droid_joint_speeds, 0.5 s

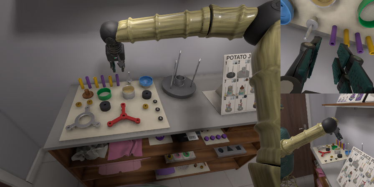R joints 117 22 77 105 -95 -75 79, 757 85 179, 48 4 -87, -9 100 0, 33. Torso joints 509. Base. Head -3 41. Camera 134 -5 525, 75 -4 -66, -5 -100 0

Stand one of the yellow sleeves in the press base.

[-0.07, -0.22, -0.08, -0.02, -0.28, 0.08, 0.29, 0.73, 0.001, 0.000, 0.000, 0.000, 0.00, 0.00]
